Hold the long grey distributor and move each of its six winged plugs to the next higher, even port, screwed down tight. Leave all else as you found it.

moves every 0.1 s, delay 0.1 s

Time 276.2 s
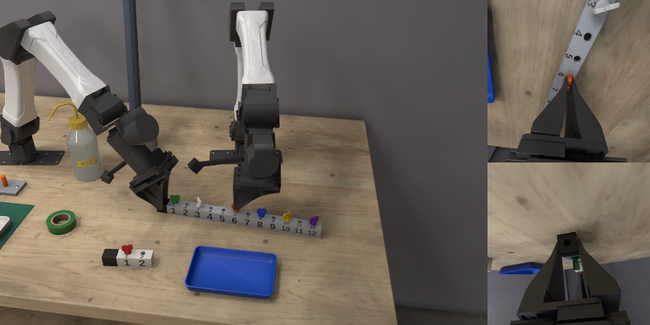C535 R457670462565575487520500598025 L496667451497600499503501600003

L501501499499549499500
L502501499498564499500
L501501499498567499500
L501501499498569499500
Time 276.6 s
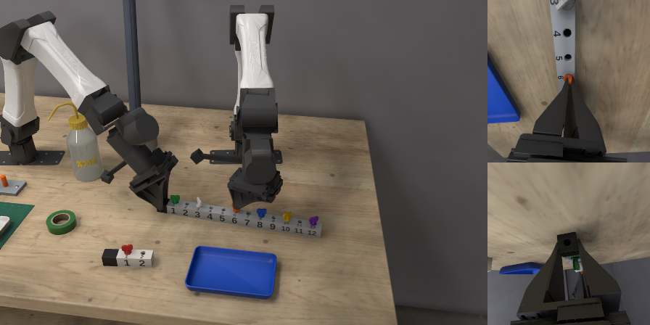C535 R457670462565575487520500598025 L496667451497600499561503579002

L500501499498569499500
L500501499498569499500
L500501498498568499500
L499501498498569499500
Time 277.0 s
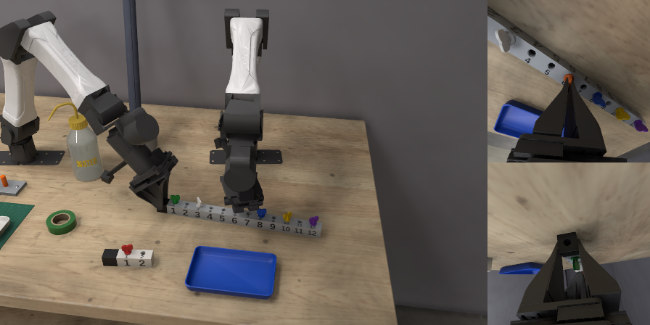C535 R457670462565575487520500598025 L496667451497600500600503502002

L499501499497569499500
L499501499497569500500
L499501499498568500500
L500501500498568500500
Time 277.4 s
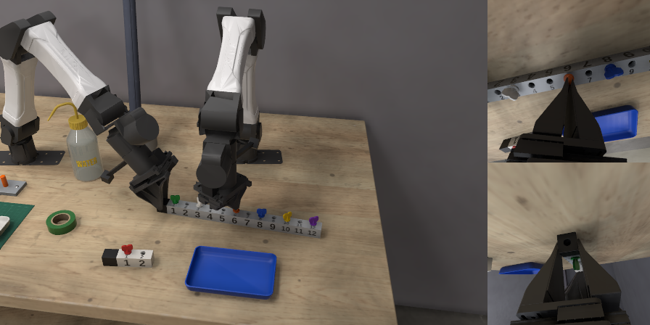C535 R457670462565575487520500598025 L496667451497600500573502431002

L500500500498564500500
L500500500498544500500
hold
hold
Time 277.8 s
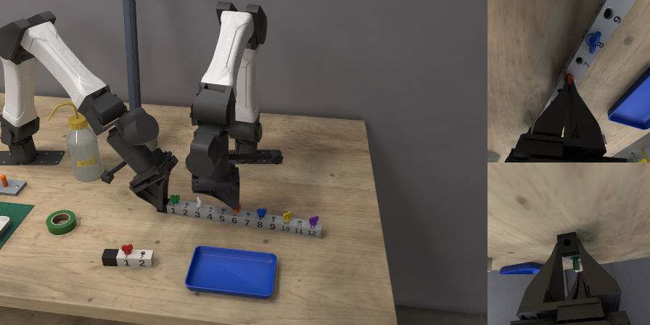C535 R457670462565575487520500598025 L496668451497600500503500400002

L501500499500501500500
hold
L500500499
L500500499500496499530
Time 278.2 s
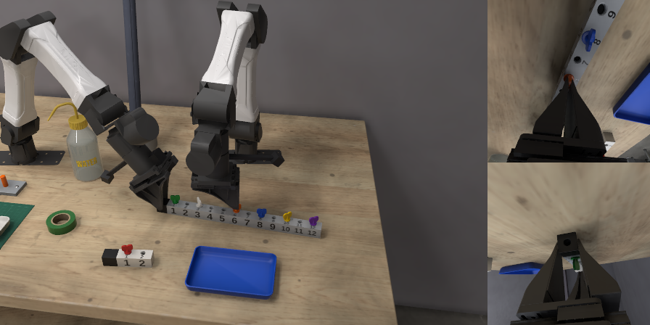C535 R457670462565575487520500598025 L496668451497600500498500400002

L499500499500475500500
L499499498501452500500
L499499498501437500500
L500500499502432500500
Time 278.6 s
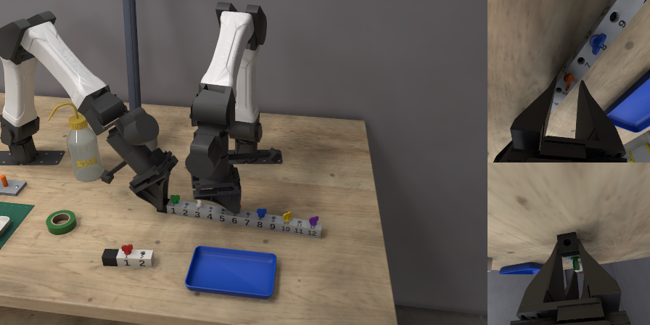C535 R457670462565575487520500598025 L496667451497600499536501407032

L500500499502430500500
L500499499502430500500
L501499499501431501500
L502499499501431501500
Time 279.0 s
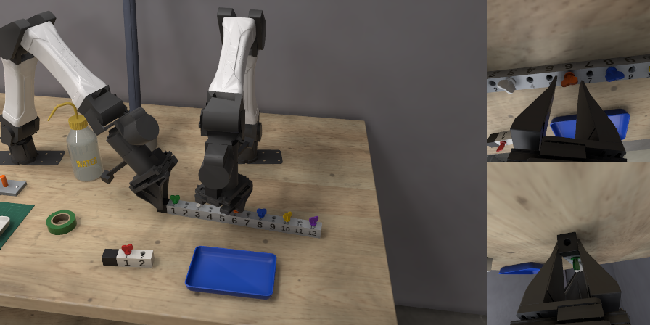C535 R457670462565575487520500598025 L496667451497600499592502460032

L502500499502431501500
L502499500502431501500
L502499500502431501500
L501500500502431501500
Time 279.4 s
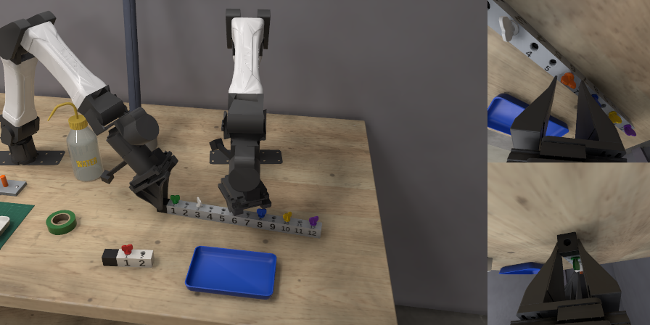C535 R457670462565575487520500598025 L497667451497600499583503556032

L500500500502431501500
L499500501501435500500
L499499500501456500500
L500500500500479500500
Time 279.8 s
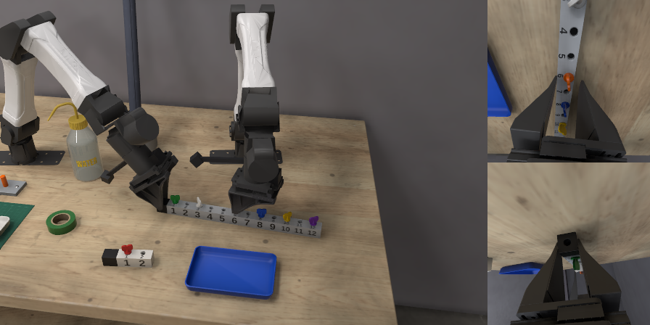C535 R457670462565575487520500598025 L497667451498600499512501599032

hold
L500500501500499500500
L500500500500500500468
L500499500500501500500
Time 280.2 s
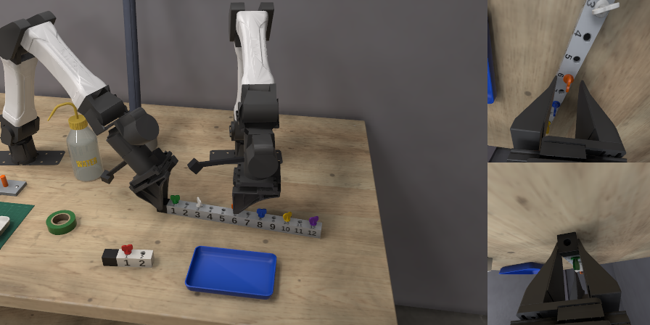C535 R457670462565575487520500598025 L497667451498600499502501600030

L500499499500507500500
L501500499499528500500
L502501499498549499500
L502501499498563499500
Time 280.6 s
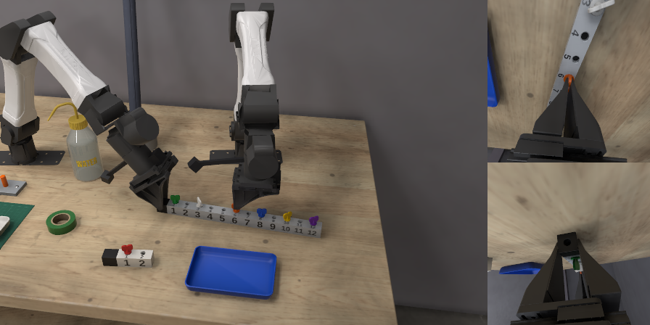C535 R457670462565575487520500598025 L496667451497600499523502597002

L501501499498568499500
L500501499498569499500
L500501499498569499500
L500501498498568499500
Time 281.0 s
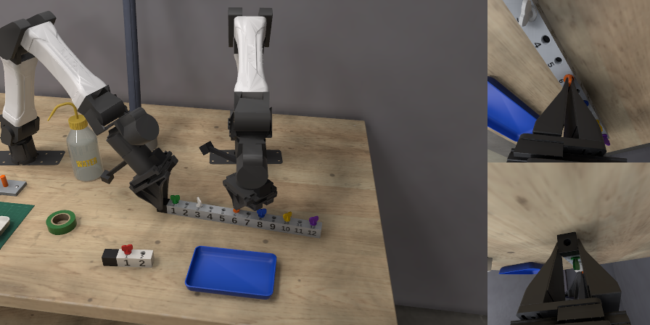C535 R457670462565575487520500598025 L496667451497600499589503545002

L500501498498569499500
L499501499497568499500
L499500499497569499500
L499501500498569500500
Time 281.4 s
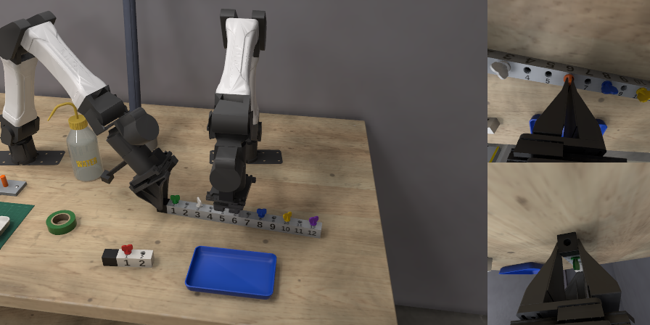C535 R457670462565575487520500598025 L496668451497600500591502459002

L499501500498568500500
L500500500498568500500
L501500500498564500500
L500500499499544500500
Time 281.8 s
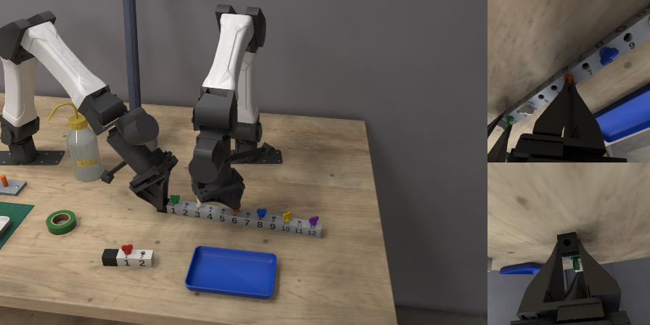C535 R457670462565575487520500598025 L496668451497600500526501403002

L500500499499521500500
hold
hold
L500499499500475499530
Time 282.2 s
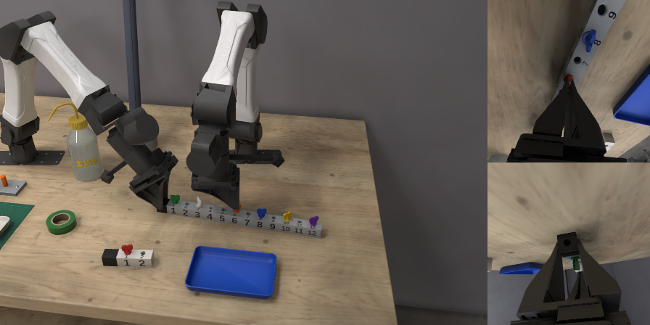C535 R457670462565575487520500598025 L496668451497600500499500400002

L499499499501450500500
L498499498501435500500
L500500499502432500500
L501500499502431500500
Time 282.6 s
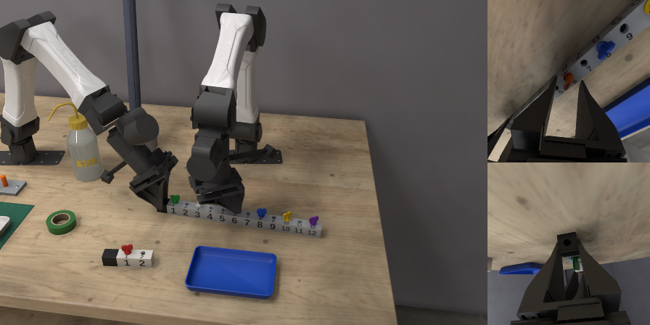C535 R457670462565575487520500598025 L496668451497600499556501417032

L501499499502430500500
L501499499501431500500
L502500500501431501500
L502500500502430501500
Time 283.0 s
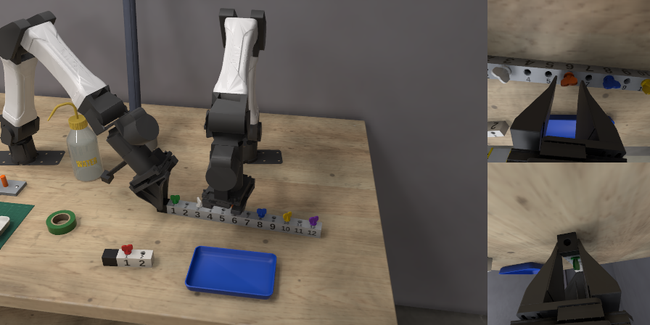C535 R457670462565575487520500598025 L496667451498600499600502492032

L502499500502431501500
L501499499502431500500
L501499500501431501500
L500500500501431501500
